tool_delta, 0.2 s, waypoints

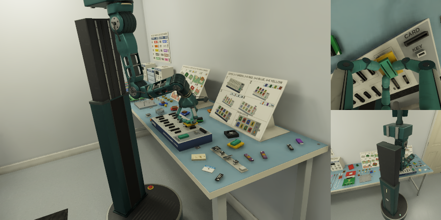R 82 438 1052, 1 100 0, -61 0 -79, 31, tips 0 -24 136, 21 12 136, -20 12 136. Base. Camera 509, -4 32 95, 99 11 0

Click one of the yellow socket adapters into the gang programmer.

R501500501500500500485t500501500i496498499m503499499
